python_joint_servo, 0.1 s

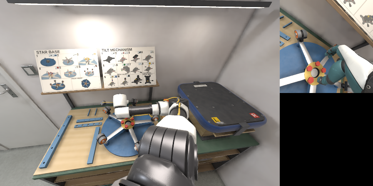R joints -19 65 122 22 -86 91, 363 -489 246, -1 1 -100, 50 -87 -2, 74, tips 15 2 124, 24 91 126, 6 91 126, -10 40 66, -21 39 59. Torso joints 437. Base. Head -65 38. Camera 33 -88 813, 33 -72 -62, -91 -42 0
arm.servo_j([-0.334, 1.130, 2.125, 0.391, -1.502, 1.588])
arm.gripper.move(0.074)
arm.move_thumb(0.015, 0.002, 0.124)
arm.move_index(0.024, 0.091, 0.126)
arm.move_middle(0.006, 0.091, 0.126)
arm.move_ring(-0.010, 0.040, 0.066)
arm.move_little(-0.021, 0.039, 0.059)
torso.move(0.437)
base.move(0.000, 0.000, 0.000)
head.move(-1.141, 0.655)

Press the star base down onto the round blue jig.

arm.servo_j([-0.354, 1.154, 2.136, 0.397, -1.492, 1.617])
arm.move_middle(0.006, 0.092, 0.126)
arm.move_little(-0.021, 0.039, 0.060)
base.move(-0.017, 0.008, -0.072)
